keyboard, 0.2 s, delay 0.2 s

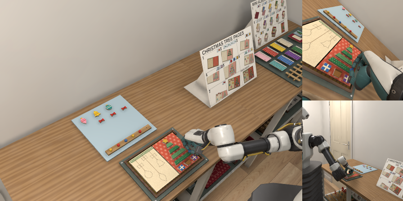R 252 969 679, 2 100 -3, -66 4 75, 2, tips 18 34 106, 19 57 108, 7 44 66, -10 42 59, -21 41 53. Base. Camera 1008, 6 71 70, 100 -9 0

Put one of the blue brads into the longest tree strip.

> a1 f1 x2
